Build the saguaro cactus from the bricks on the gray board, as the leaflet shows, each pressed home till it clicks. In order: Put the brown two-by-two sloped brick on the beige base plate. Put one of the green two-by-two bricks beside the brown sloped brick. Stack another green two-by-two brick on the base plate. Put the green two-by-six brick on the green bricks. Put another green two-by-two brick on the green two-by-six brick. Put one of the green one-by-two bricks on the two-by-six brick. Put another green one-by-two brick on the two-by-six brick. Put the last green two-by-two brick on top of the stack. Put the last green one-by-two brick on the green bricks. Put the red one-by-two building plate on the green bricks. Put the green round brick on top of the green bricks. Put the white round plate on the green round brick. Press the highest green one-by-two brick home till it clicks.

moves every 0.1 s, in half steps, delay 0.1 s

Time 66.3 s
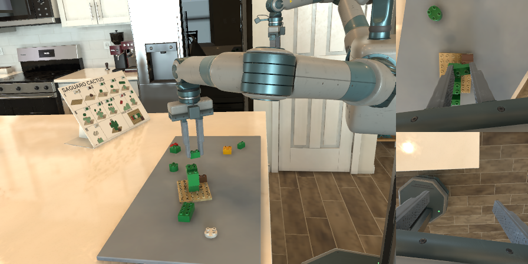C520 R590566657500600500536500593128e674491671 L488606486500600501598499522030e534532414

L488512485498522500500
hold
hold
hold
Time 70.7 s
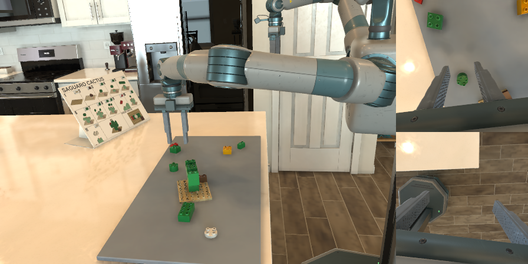C520 R590567657500600500536500593128e674491671 L473611531501600500596499473049e516534459

L468538613502536502500
L474534596502534502500
L478532577502532502500
L485526554502524504500
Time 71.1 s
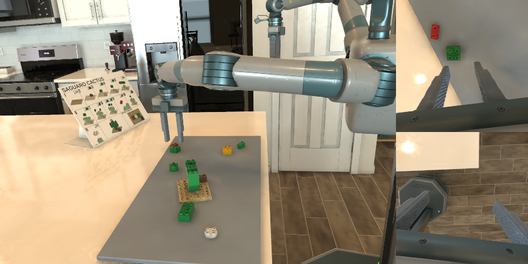C520 R590567657500600500536500593128e674491671 L469617549501600500589499455049e515540478

L490520534502516504500
L494512517
hold
hold
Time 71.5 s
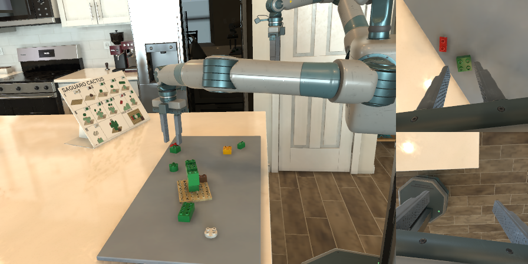C520 R590567657500600500536500593128e674491671 L467620554500600501586500448049e515542483

L502498498500500500500
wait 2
L507508495500502500500
L511518494e499504504
L513530492498504500500
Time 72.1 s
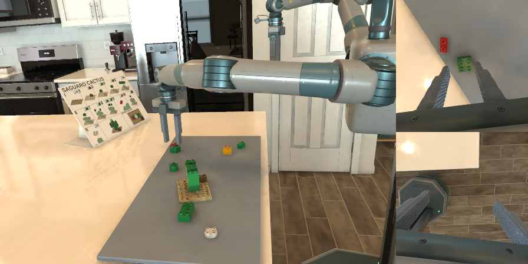C520 R590567657500600500536500593128e674491671 L467621554500600500585500448049e514542482

L511532494
L508528497500502500500
L504522498
L501514496
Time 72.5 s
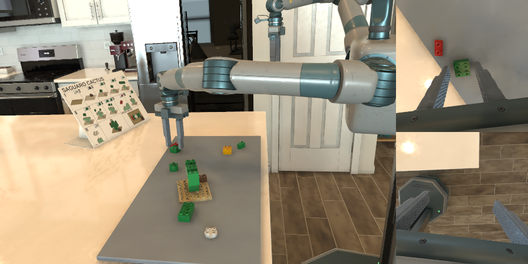C520 R590567657500600500536500593128e674491671 L469626553500600500585500447049e514544482

L501508496
L501504496
hold
L502500498500500500460
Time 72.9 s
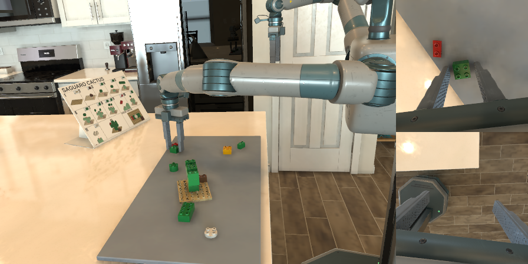C520 R590567657500600500536500593128e674491671 L469628553500600500585500447049e514545482

L502498498500500500460
L502498498500500500460
L502498498500500500490
L501490496500500500490
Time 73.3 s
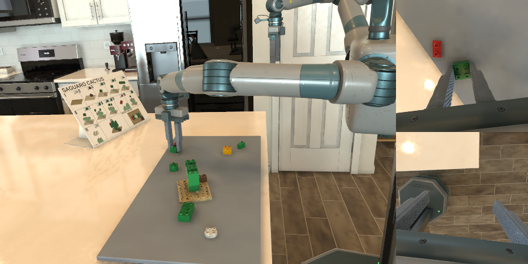C520 R590567657500600500536500593128e674491671 L469628553500600500585500447030e514545482

L503476490500500500490
L508458471500498500500
L515446442500494500500
L523442412500488500500
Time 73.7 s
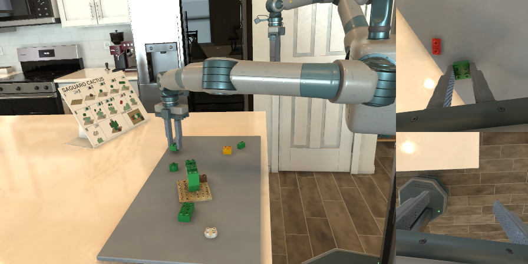C520 R590567658500600500536500593128e674491671 L470623550500600499585500448030e514541478

L526440390502480498500
L531444379502472498500
L532448373500468498500
L534452371500468498500
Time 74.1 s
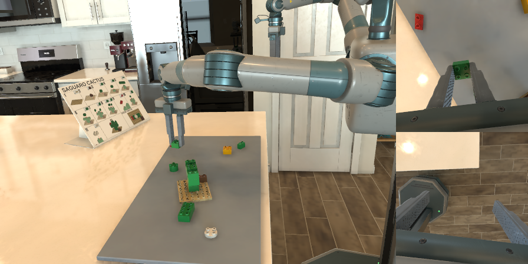C520 R590567657500600500536500593128e674491671 L474614531500600500591501459030e516535458

L534456371498468498500e533472383
L533458369500468498500e538476384
L533460369500468498500e542480388
L533462369500468498500
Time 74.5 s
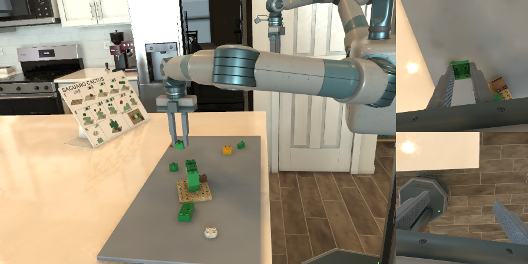C520 R590567657500600500536500593128e674491671 L479607510500600500597500477030e523530437

L533466369498468498500
L532470371498468498500
L532474375498468498500
L530482387500468498500
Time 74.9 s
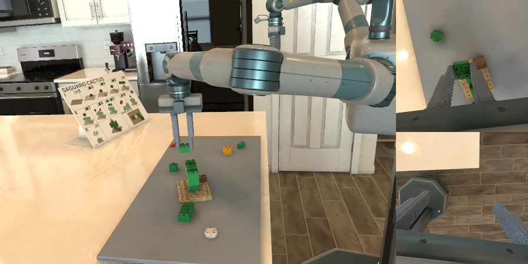C520 R590567657500600500536500593128e674491671 L484602489500600500600500495030e532530418

L526490406500470500500
L521500429500476500500
L514508452498482500500e522506469
L508510471
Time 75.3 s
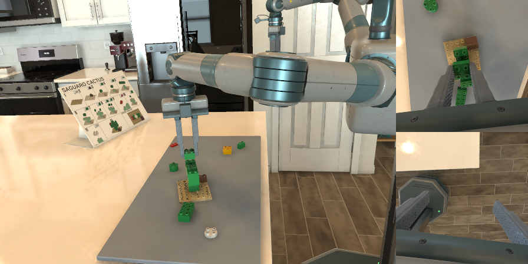C520 R590566657500600500536500593128e674491671 L487601476500600500600500510030e539533408

hold
hold
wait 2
L504508499
L504516501
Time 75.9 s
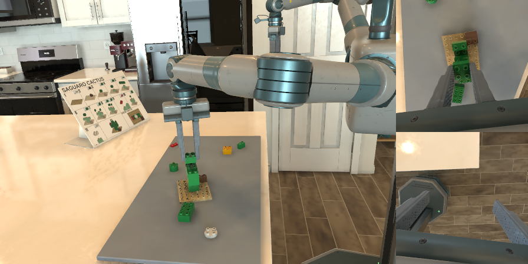C520 R590566657500600500536500593128e674491671 L488602474500600500599500512030e539533407

L504520501
L502518502
L502514500
L502512500
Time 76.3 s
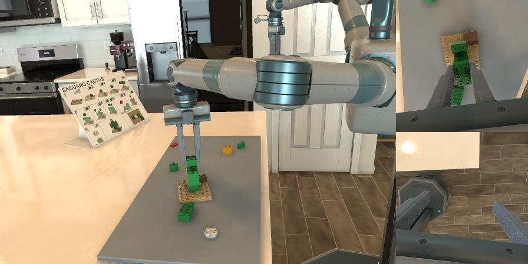C520 R590567657500600500536500593128e674491671 L488606474500600499599500512030e539534407

L502510500
L502510500
L502514500
L502518500
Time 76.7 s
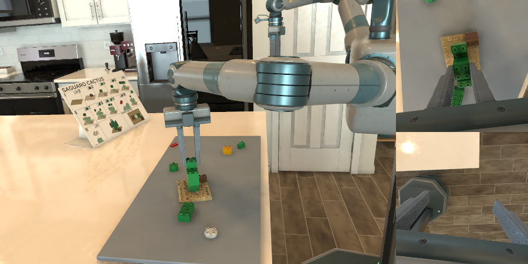C520 R590566657500600500536500593128e674491671 L488607474500600500599500512030e539534407

hold
hold
hold
L502506500
L502500500502500500519
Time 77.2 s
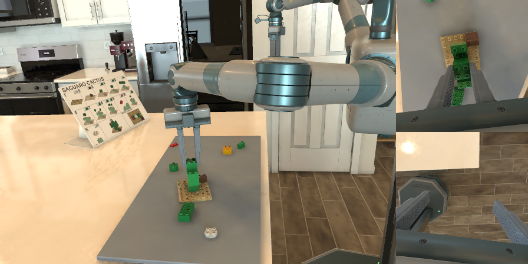C520 R590567657500600500536500593128e674491671 L488607474500600499599500512030e539535407

L502498500
hold
hold
hold
